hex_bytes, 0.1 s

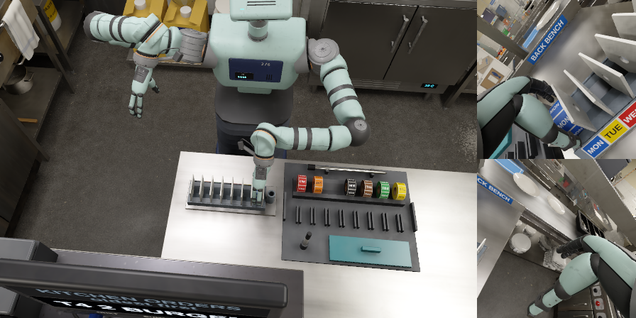R -258 887 696, 0 100 0, -45 0 -89, 81, tips 13 -10 103, 18 89 104, 3 90 105. L 66 1171 551, 2 100 0, 10 0 99, 69, tips 12 1 105, 20 -81 105, 5 -80 105. Base. Camera 1249, 0 87 50, 100 0 0

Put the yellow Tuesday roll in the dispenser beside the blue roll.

7FB8018018008008000008008008008008008008008008007CA80874F80080080023B800800800800800800800800800800800800
